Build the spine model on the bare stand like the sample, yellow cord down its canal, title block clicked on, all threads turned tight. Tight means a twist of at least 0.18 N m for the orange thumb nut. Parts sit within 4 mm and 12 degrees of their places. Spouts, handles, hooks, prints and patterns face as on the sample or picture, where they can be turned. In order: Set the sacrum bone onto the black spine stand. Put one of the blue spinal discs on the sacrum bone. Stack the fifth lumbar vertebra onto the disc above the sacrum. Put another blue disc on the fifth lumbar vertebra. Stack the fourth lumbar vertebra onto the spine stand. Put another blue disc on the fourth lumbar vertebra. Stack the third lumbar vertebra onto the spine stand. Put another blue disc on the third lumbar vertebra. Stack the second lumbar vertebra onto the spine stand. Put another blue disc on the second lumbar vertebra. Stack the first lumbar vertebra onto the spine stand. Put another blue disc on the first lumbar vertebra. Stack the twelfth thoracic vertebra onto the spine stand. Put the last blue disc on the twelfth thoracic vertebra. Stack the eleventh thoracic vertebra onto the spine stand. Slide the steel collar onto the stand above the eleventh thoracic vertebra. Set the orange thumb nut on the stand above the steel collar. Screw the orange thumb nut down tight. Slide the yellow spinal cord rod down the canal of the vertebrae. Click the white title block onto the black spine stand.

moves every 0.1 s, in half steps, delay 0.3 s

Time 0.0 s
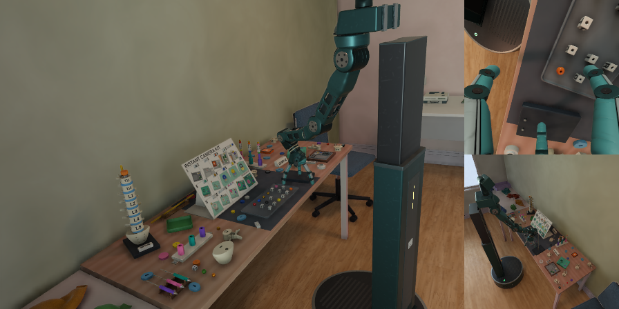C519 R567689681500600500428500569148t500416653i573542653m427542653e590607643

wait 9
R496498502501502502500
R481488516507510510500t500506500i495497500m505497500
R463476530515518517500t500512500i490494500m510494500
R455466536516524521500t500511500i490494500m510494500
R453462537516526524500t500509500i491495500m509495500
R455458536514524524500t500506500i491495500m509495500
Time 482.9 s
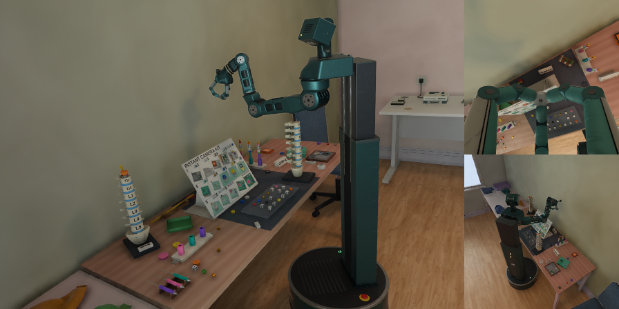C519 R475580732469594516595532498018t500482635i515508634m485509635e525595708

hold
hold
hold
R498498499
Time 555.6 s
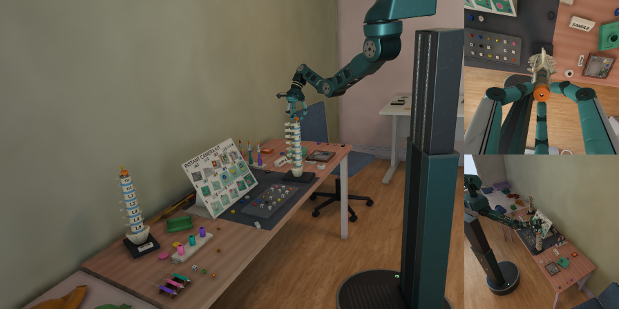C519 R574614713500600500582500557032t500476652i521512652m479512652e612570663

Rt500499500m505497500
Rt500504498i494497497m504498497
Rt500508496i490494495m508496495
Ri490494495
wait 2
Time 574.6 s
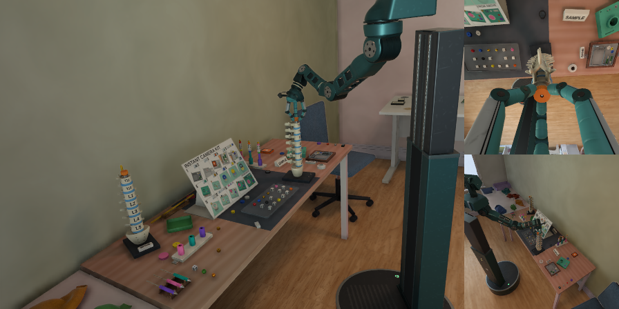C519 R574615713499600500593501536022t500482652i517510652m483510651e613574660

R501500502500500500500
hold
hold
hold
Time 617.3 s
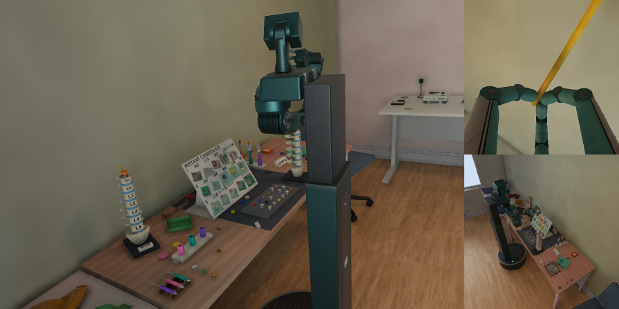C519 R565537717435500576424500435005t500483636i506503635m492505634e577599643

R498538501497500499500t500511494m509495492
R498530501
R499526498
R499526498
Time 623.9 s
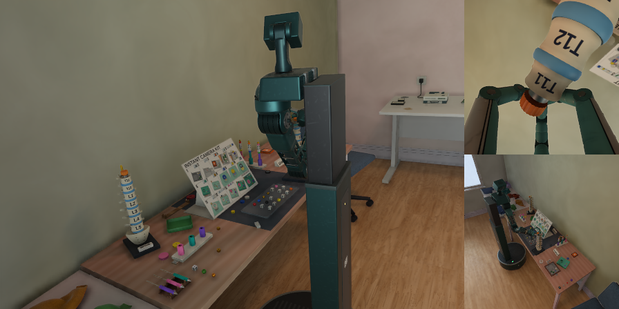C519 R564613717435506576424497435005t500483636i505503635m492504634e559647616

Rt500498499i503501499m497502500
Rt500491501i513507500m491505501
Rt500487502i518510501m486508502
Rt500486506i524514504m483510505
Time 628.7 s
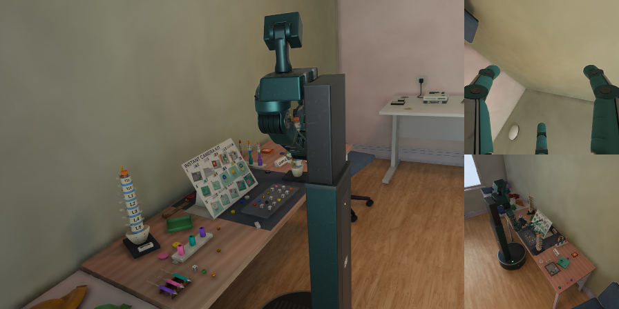C519 R579577723482474595471409470148t500416652i573542653m427542653e566631631

R522480510492510534500
R522480510494510534500
R527480510494512534500
R525480511492512534500
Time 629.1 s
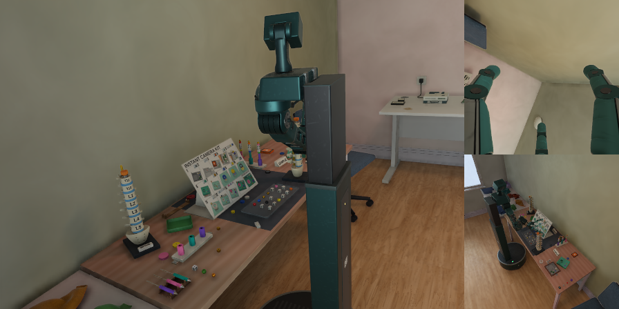C519 R585573726496476597492403476148t500416652i573542653m427542653e568626634

R522480510493510536500
R522480510493510536500
R525480511492510534500
R525478511492512534500
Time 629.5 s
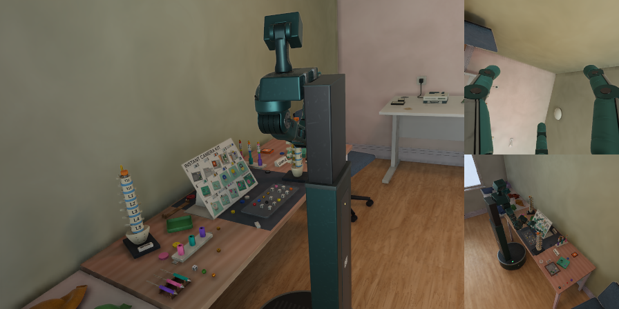C519 R590569728509482598515403480148t500416652i573542653m427542653e570620638

R524480509492512534500
R521482508494510532500
R515488506496506520500
R505494503499502509500
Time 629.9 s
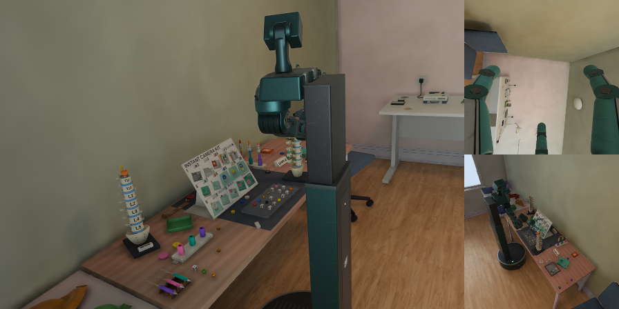C519 R596565730521490597538409483148t500416652i573542653m427542653e572612641

hold
hold
Rt500499500
Rt500495498i503502498m497502498
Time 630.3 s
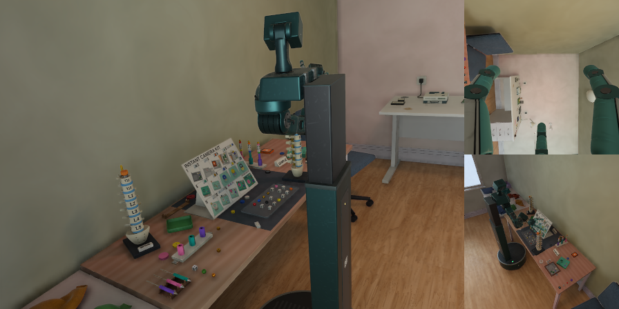C519 R598563731525496597548414484148t500416652i573542653m427542653e574606642

Rt500488493i511506493m490506493
Rt500480487i517510488m483510488
Rt500481486i518510487m482510487
Rt500487489m487507490
Rt500495495
hold
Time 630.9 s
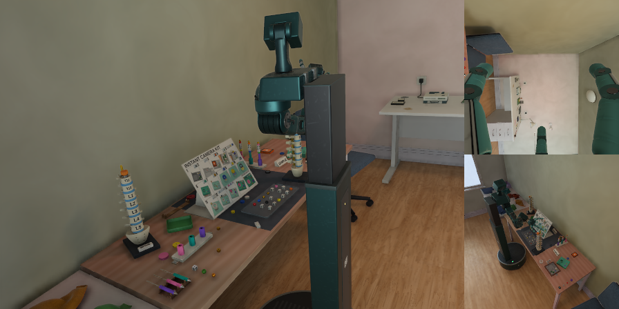C519 R598563731525496597548414484148t500404645i582548647m418547647e574606642

hold
Rt500502503m505497505
Rt500514510m507496506
Rt500514510m510494507
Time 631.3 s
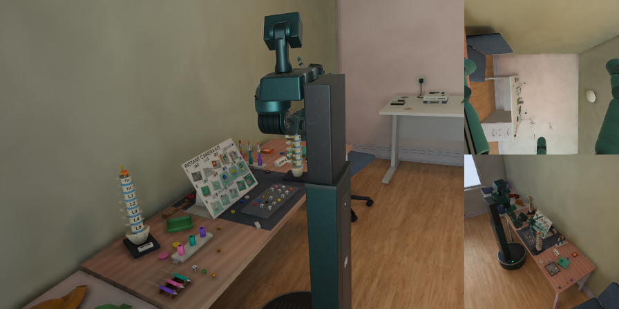C519 R598563731525496597548414484148t500392635i594554638m406554637e574606642

Rt500514509m510494507
Rt500515508m511494506
Rt500514507m511494506
Rm511494505
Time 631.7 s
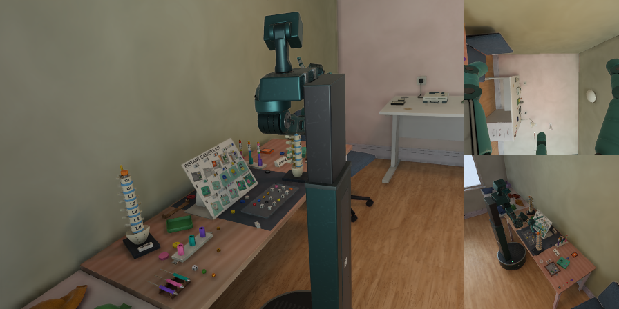C519 R598563731525496597548414484148t500404645i594554638m414550644e574606642

Rt500506503m511494505
Rt500504501m511494504
Rt500503501m511493504
Rt500502501m511494503
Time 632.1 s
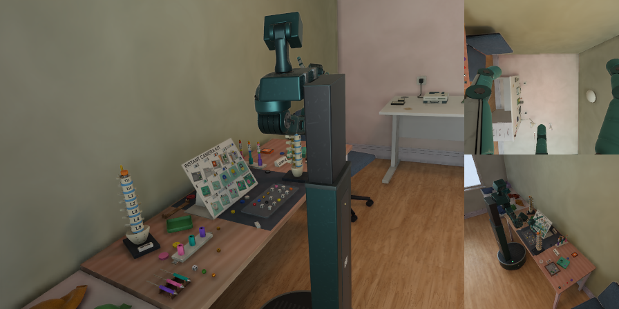C519 R598563731525496597548414484148t500419653i594554638m427542651e574606642

Rt500503501m509495502
Rm506496501
Rt500503500m505497500 B499500503
Rt500503501m504498500 B497500509
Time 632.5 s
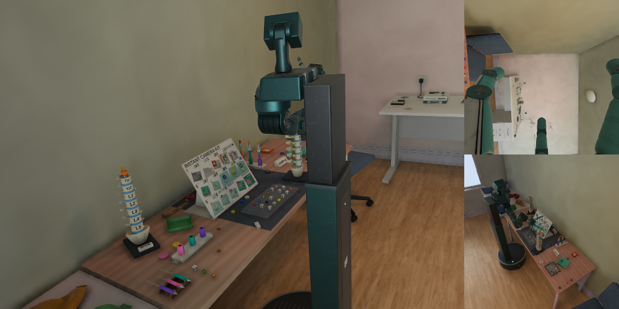C519 R598563731525496597548414484148t500423654i594554638m440535655e574606642

Rt500504501m504498500 B494500517
Rt500504500m503498499 B492500525
R499500498t500503500m503498499 B490500531
R498500499t500503500m503498499 B488500537
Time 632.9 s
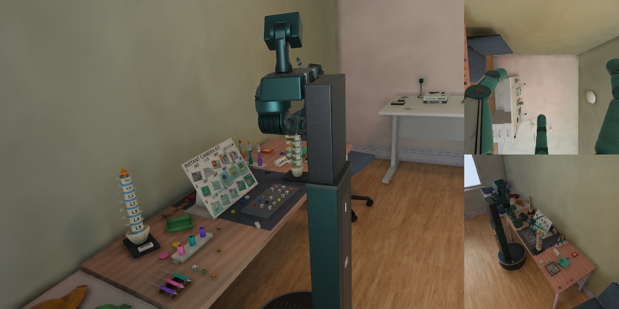C519 R596563732524496597548414484146t500427655i594554638m446531656e574606642

Rt500504500m504498499 B486499543
Rt500504500m504498499 B484499550
Rt500504500m504498499 B482499555
Rt500504500m504498499 B479499560
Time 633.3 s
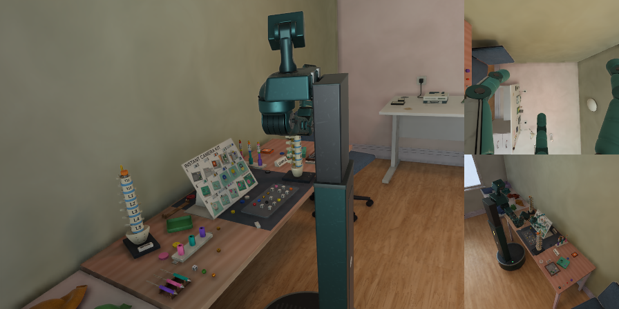C519 R584563733515496599550414489140t500432655i594554638m450529655e571606642

R500500500t500504500m503498499 B478499565
Rt500504500 B477498570
R498500500t500504499 B476498575
Rt500503499 B474498578
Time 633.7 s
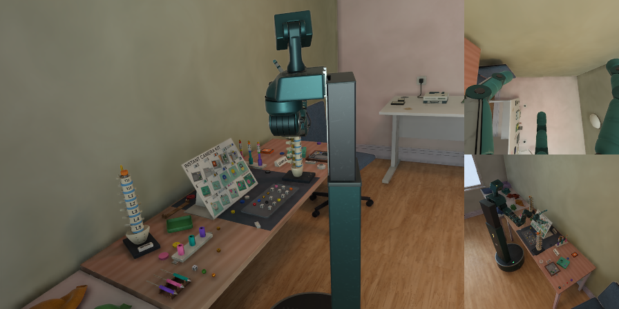C519 R563563733498496600551414497133t500437655i594554638m455526653e565606641

Rt500504499 B473498580
Rt500504499 B472498583
Rt500505499 B472498585
Rt500505499 B471497587
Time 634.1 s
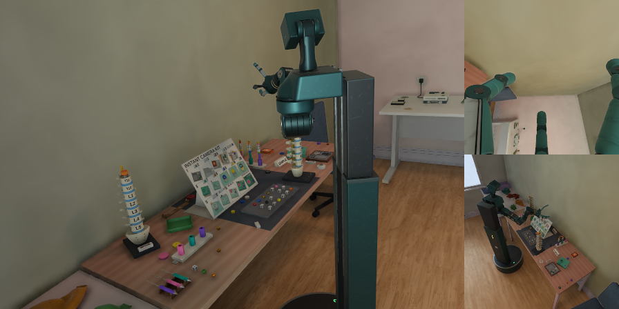C519 R535563728477496597550414508129t500442654i594554638m456525653e557606639

R498500499t500505499 B471497588
Rt500504499 B470497588
Rt500504499 B471497587
Rt500504499 B471497587
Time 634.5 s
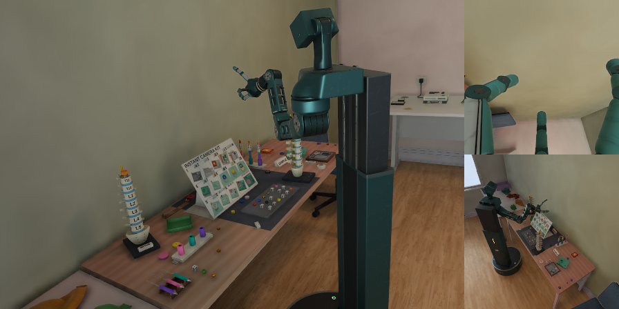C519 R506563715453496588547414521125t500448653i594554638m456525653e549606634

B471497585
B471497584
B473497582
Rt500499500 B474498579
